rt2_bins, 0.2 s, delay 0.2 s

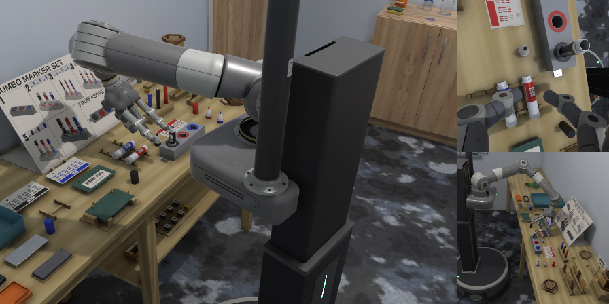R 609 -48 903, -22 -27 -94, -97 4 22, 32, tips 0 -29 176, 30 124 157, 0 27 178, -30 124 157. Camera -494 801 1717, 53 -64 -55, -75 -66 4

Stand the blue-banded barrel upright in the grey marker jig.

0 139 134 123 154 133 131 200 128 128 128 128 128 128 128 128 128 128 128 128
